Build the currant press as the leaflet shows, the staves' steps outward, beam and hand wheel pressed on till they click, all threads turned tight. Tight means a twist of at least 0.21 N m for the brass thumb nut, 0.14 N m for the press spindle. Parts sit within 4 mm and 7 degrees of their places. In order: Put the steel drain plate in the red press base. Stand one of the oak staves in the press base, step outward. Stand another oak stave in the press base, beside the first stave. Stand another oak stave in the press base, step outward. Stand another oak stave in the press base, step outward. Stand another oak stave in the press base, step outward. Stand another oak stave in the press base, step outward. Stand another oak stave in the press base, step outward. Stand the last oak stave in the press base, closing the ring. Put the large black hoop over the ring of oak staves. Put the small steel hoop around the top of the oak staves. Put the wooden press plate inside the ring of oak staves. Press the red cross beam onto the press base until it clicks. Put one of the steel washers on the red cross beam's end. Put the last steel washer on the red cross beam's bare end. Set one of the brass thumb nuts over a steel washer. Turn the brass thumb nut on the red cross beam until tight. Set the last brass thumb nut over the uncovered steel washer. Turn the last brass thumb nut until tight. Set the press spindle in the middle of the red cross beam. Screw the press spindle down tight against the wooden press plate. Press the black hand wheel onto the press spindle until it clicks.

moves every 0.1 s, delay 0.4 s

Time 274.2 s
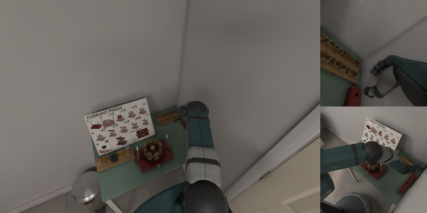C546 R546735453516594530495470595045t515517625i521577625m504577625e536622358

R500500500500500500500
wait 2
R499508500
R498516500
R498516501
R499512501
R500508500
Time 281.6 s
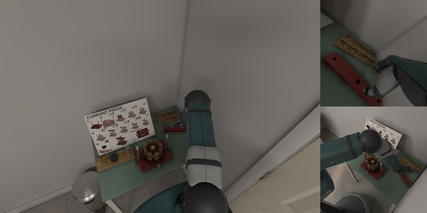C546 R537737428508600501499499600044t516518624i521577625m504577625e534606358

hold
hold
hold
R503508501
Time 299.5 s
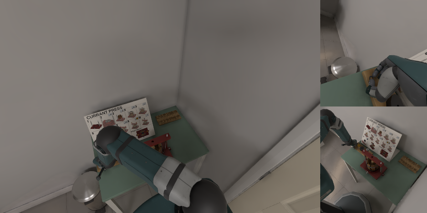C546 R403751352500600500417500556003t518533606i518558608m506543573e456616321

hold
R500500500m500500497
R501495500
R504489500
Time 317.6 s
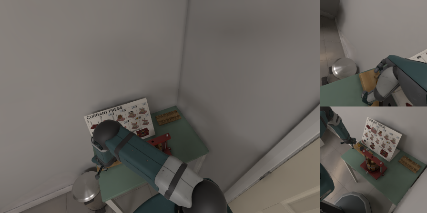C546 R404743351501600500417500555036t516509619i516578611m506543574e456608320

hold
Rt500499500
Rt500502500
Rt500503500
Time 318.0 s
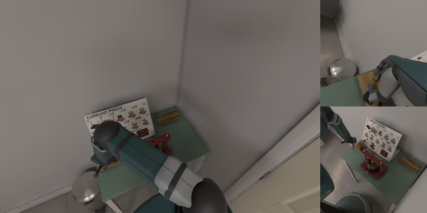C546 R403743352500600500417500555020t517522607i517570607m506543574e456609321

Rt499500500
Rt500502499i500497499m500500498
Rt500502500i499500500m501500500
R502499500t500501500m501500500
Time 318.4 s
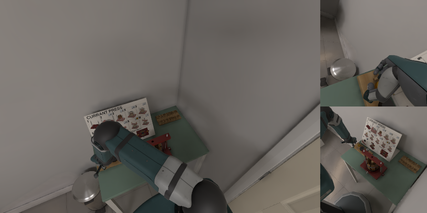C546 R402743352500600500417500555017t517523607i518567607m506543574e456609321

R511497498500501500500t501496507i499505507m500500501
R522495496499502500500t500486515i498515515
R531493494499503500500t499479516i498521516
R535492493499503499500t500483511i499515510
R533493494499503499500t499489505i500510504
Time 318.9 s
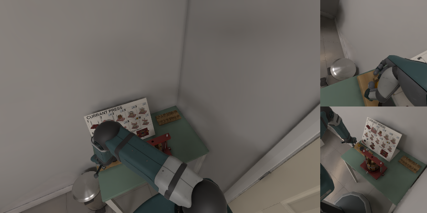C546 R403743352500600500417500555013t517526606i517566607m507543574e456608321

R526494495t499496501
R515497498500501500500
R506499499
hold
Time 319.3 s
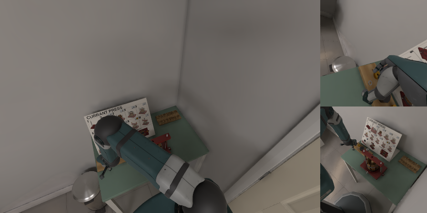C546 R414740349501600499419501558042t517507623i515586624m506543574e458602322

hold
hold
hold
hold
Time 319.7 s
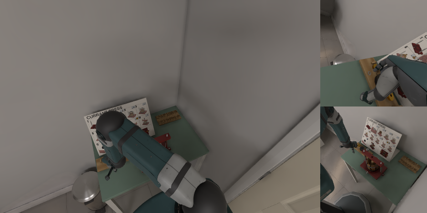C546 R421739348501600499420501560048t516504624i515590626m506543574e460599324

R500508501
R500515501
R500517501
R500514500
R500510500500500500500
R500507500
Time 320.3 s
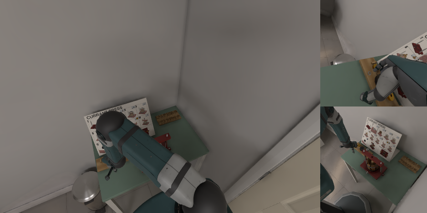C546 R421740348501600499420501560048t516504624i515590626m506543574e460600324

hold
hold
hold
R498504500
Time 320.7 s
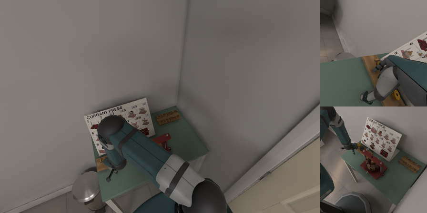C546 R421746348501600499420501560048t516504624i515590626m506543574e459606324

R496503499
R493503498499499498500
R492503497499498498500
R491502497499498499500i501500500
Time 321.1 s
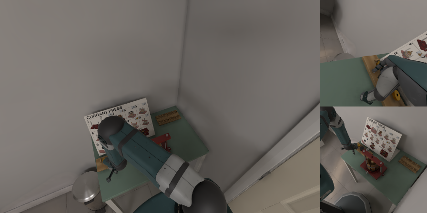C546 R421746348500600500420500560048t516504624i515590626m506543574e459607325

R489502497499498499500
R488502496499498499500
R489502496500498499500
R489502496500498499500
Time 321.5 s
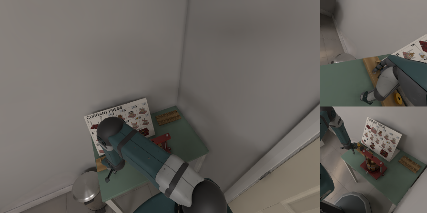C546 R418746348501600499419501559048t516504624i514590625m506543574e458607323

R489502496499498499500
R493502497
R497502498i502501500
hold
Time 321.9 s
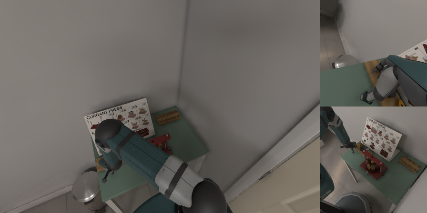C546 R414746347501600499418501557048t516504624i515590625m506543574e457608322

hold
Ri501500500
hold
hold
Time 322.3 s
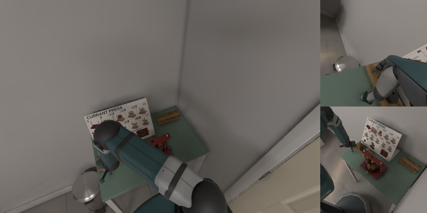C546 R411746346501600499417501556048t516504624i515590625m506543574e456608321

R500501499
R500496499i500499500
R499490500t500501499i500496496
R492488506500500500500t501508493i500487482
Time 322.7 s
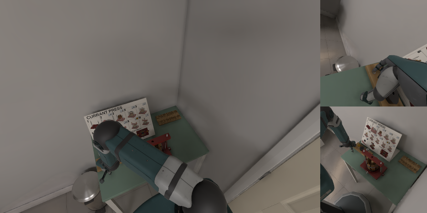C546 R411746346501600499417501556049t516504624i516591625m506543574e456608321

R485490513501500501500t500512484
R483495515t500510485i500491488
R486498513t500509489i501491497
R491502508500501501500t501510496i501490500
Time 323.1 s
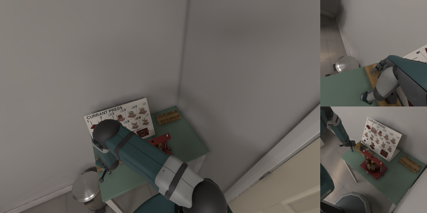C546 R411744346501600499417502556046t516505623i516587623m506543574e456606320

R496504504t501507498i501495500
R498503502t500503499i500496500
Ri500498500
hold
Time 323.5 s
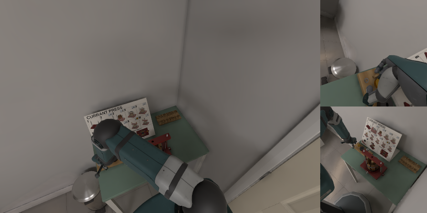C546 R405742352501600500417501556025t516518608i517572608m506543574e457606321

Rt501503500
Rt501503500
Rt500502500i500497499m500500499
Rt500502500i500500499m500500501
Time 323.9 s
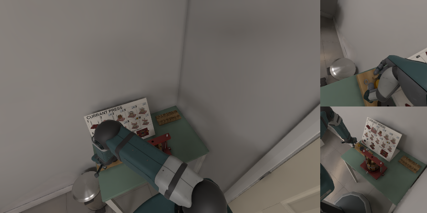C546 R404743352500600500418500557017t516523606i517567608m506543574e456608321

Rt500501499i500498499m500500499
Rt500501500i500501500m500500501
hold
R500502500
R500510500
R500518499
R500519499
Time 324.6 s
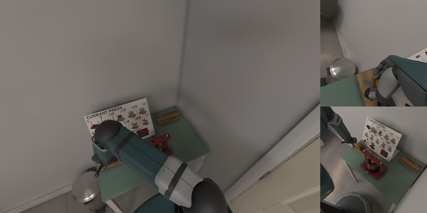C546 R404743352500600500418500557012t517527606i517566607m506543574e456608321

R500515500
R501508500
hold
hold
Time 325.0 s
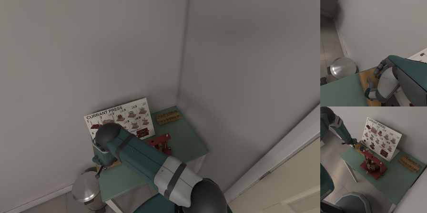C546 R404748352500600500418500557013t517527606i517566607m506543575e456612321

Rt500505500i500496501
hold
Rt501504500i501495500
Rt501502500i501495500
Ri501495500
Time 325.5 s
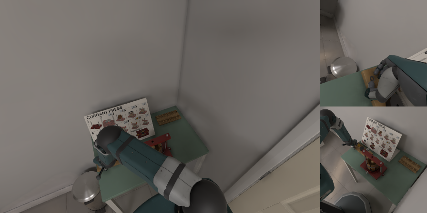C546 R404751352500600500418500557013t517527606i517566607m506543575e456616321

Rt500502500i500495500
Rt500503500i500495500
Rt500502500i500498500
R500501500t500501499i500498499m500500499
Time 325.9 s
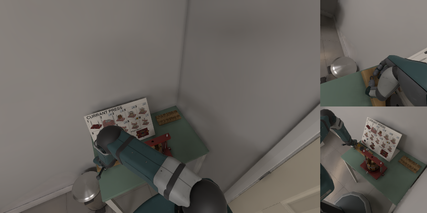C546 R404751352500600500418500557005t518532606i518561608m506543575e456616321

Rt500502498i501497498m500500497
hold
Rt500504498i501496498m500500497
Rm500500497
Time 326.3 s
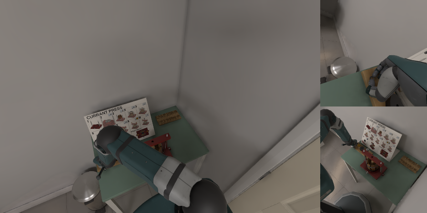C546 R404751352500600500418500557003t518533607i518558608m506543575e456616321

hold
Rm500500497
R500500500
R500495500m500500497
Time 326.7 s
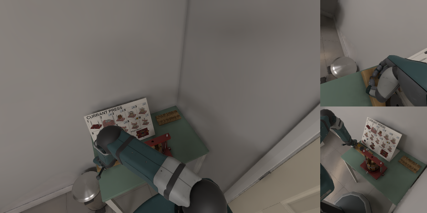C546 R403751352500600500418500557003t518533607i519558608m506543571e456616321

R500487500
R501474502
R505465505m500501498
R515463515500504500500
R526465527500507500500
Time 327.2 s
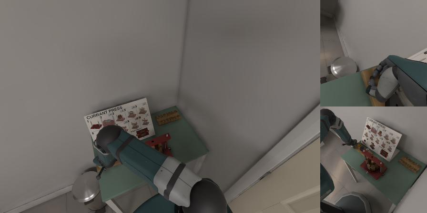C546 R404749352500600500418500557003t518533607i519558608m506543567e456615321

R533470535500509500500
R537476538500510499500
R539479538499511499500
R540479537500511500500
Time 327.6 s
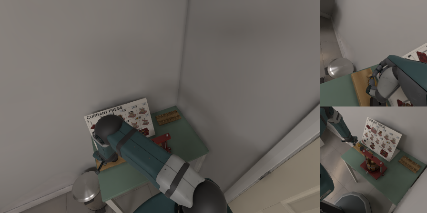C546 R408736357500600500420500560003t518533607i519558608m506544565e458603323

R543479535500511500500
R547480531500511500500
R550480525500511499500
R552480520500510499500
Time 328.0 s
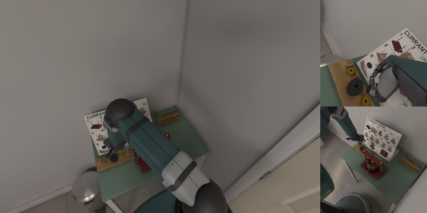C546 R423725371500600500429500571003t518533607i519558608m506544565e468592330

R554481516500510499500
R555481511500511500500
R556482507500511500500
R557483503500511500500
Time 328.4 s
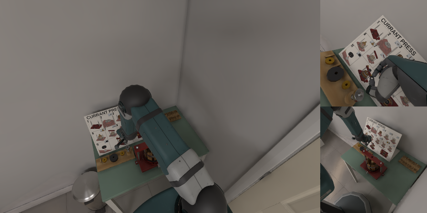C546 R442717383500600500441500581003t518533607i519558608m506544565e479583336

R557484500500511499500
R557484497500511499500
R557484496500512500500
R557484496500512500500
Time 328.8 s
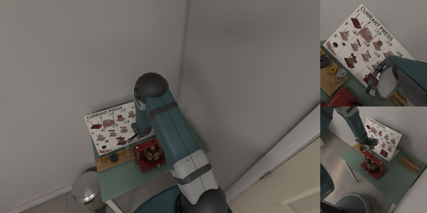C546 R464709386500600500455500589003t518533607i519558608m506544565e492573338

R557485496500512499500
R556488495500512499500
R545495496500510500500
R532503498499508500500
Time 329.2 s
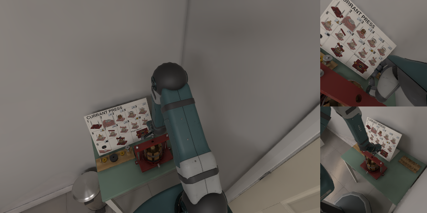C546 R487702385499600500471500596003t518533607i519558608m506544565e505565338

R517509500
R507510500500501499500
R502506500
hold
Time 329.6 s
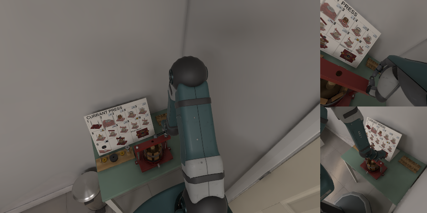C546 R507698383499600501486499599003t518533607i519558608m506544565e516559336

hold
hold
hold
hold
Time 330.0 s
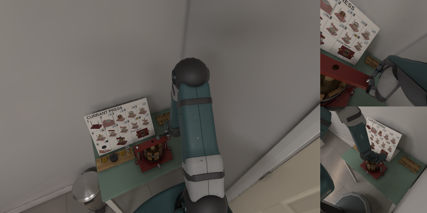C546 R510701383500600500488500599003t518533607i519558608m506544565e519562338

hold
R500503501
R500505502
R500505502
R500504501
R500504500
R500504500
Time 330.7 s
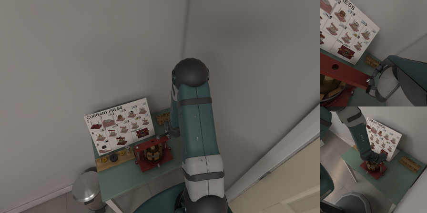C546 R510702383500600500488500599003t518533607i519558608m506544565e519562339

hold
hold
hold
hold
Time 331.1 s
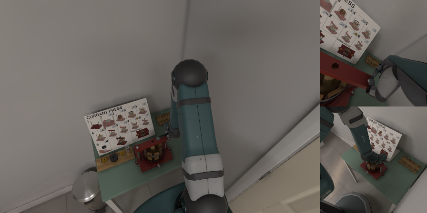C546 R510704383500600500488500599003t518533607i519558608m506544565e519564340

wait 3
R500503500
R499505500
R499507500
R500506499
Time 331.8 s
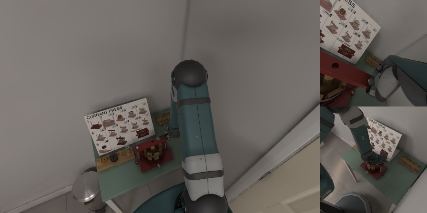C546 R510704383500600500488500599003t518533607i519558608m506544565e519565341

R500504499
Rt501503498i500497499
Rt500501500i500499500
Rt500499500i500501500
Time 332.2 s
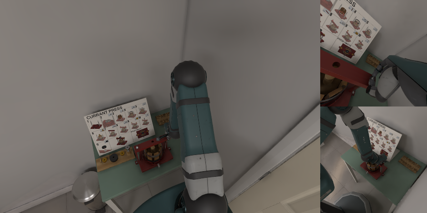C546 R510706383500600500488500599003t518533607i519558608m506544565e518566342

Rt500496501i500503500
Rt500494501i500506500
Rt499492500i499510500m500499504
Rt499493500i498509500m500500506
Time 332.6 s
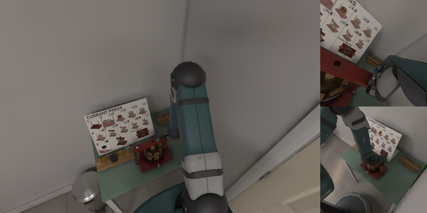C546 R510707383500600500488500599003t518533607i518558608m506544565e518567342

Rt499494500m500499507
Rt500497500m500500505
Rt500501499i500499499m500500504
Rt501505499i501496499m500501500
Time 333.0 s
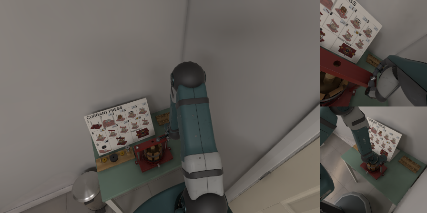C546 R510707383500600500488500599011t518528607i518563608m506544565e518567342

Rt500505499i501495499m500500497
hold
R499498500500500500500t500499501i500501501m500500502
R496491500500498499500t500499500i500500501m500500503
